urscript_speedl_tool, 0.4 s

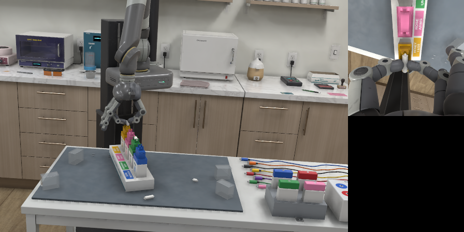R -160 533 1545, 2 100 -5, -96 0 -27, 4, tips 0 -17 158, 30 95 177, 0 11 160, -30 95 177. Base. Camera 697, 2 30 95, 100 -6 0

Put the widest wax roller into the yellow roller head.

speedl(in_tool([-0.001, 0.000, 0.014, 0.00, -0.13, 0.01]), a=5)
rq_move(255)
set_thumb([0.000, 0.000, 0.000])
set_index([0.000, 0.000, 0.000])
set_middle([0.000, 0.000, 0.000])
set_ring([0.000, 0.000, 0.000])
set_base([0.000, 0.000, 0.000])
